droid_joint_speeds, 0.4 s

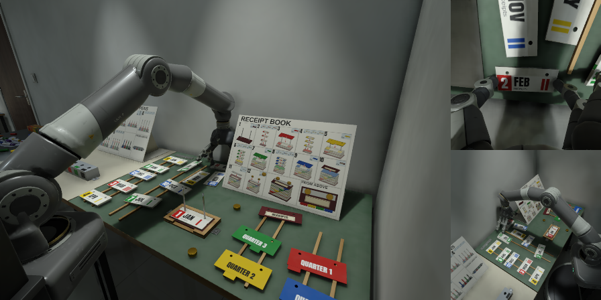R joints 34 52 7 63 -27 76 -116, 667 -352 26, 1 1 -100, 39 92 1, 108, tips 0 -66 176, 30 125 157, 0 65 178, -30 124 157. Torso joints 624. Base. Camera -286 -435 449, 93 7 -35, 7 -100 -3

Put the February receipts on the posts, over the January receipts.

[0.00, 0.00, 0.00, 0.00, 0.00, 0.00, 0.00, 0.35, 0.000, 0.000, -0.002, 0.000, 0.000, 0.000, 0.000, -0.021, 0.000, 0.000, 0.000, 0.000, 0.000, 0.000, 0.000, 0.000]
